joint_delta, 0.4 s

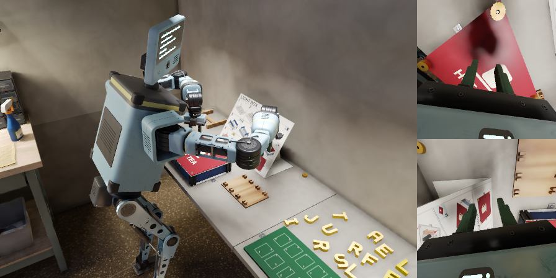R joints 111 58 -83 99 89 -94 -58, 510 -344 1003, 3 0 -100, -99 -15 -3, 43. L joints 113 12 -88 121 -88 91 154, 311 -9 988, 0 -1 -100, 71 -71 0, 34. Torso joints 445. Base. Camera -408 -1286 1842, 46 73 -51, 85 -53 1

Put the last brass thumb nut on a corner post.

R479549507489474529610500 B500500500
